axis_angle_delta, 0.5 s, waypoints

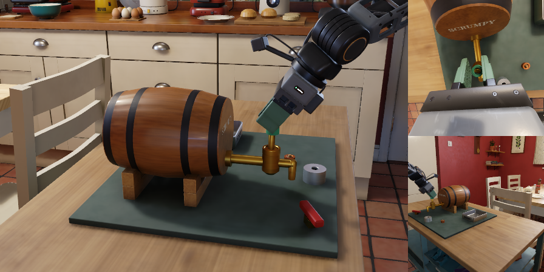R 553 249 161, 59 -2 -81, -6 -100 -2, 23. Camera 531 1060 438, 16 -92 -36, -99 -17 -1

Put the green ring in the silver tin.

position: 0.1 -1.2 3.6; gripper: 1.3
